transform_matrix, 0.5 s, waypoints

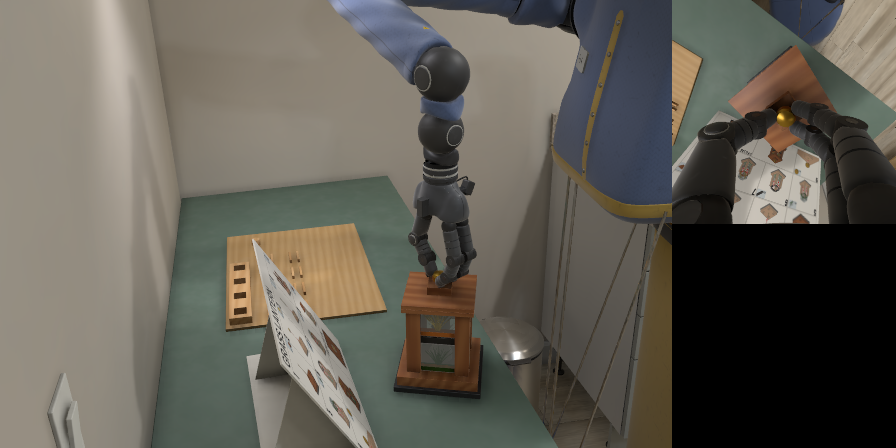R 476 153 222, 1 1 -100, -55 84 0, 17, tips 0 -21 177, 15 19 178, -15 19 178. Base. Camera 707 1293 850, -4 -91 -41, -100 7 -6
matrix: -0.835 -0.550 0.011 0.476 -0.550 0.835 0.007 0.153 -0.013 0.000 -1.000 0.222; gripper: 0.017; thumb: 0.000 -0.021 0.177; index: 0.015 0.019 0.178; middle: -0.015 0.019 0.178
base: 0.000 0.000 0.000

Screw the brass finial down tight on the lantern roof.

matrix: -0.937 0.350 0.011 0.474 0.350 0.937 0.008 0.153 -0.007 0.011 -1.000 0.223; gripper: 0.002; thumb: 0.000 -0.012 0.174; index: 0.015 0.013 0.176; middle: -0.015 0.011 0.175
